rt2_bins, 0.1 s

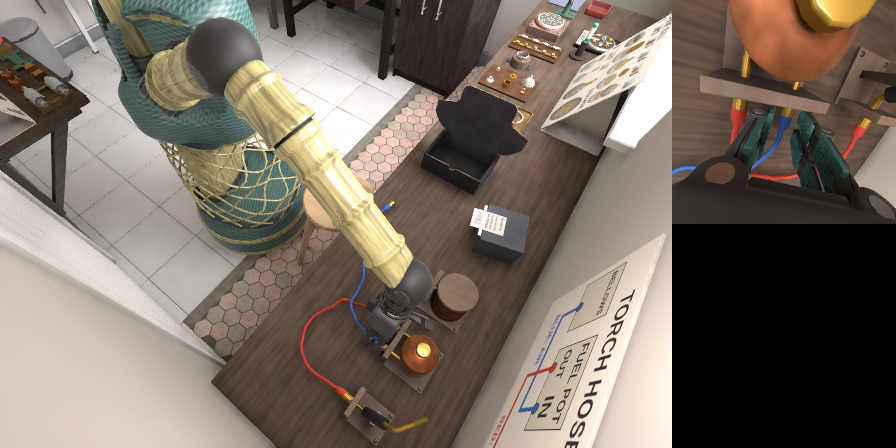R 810 -609 60, -9 -25 -96, -28 -92 26, 30. Base. Camera 805 -814 889, -20 47 -86, 93 37 -2

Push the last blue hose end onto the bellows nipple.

0 128 129 130 128 129 128 186 128 128 128
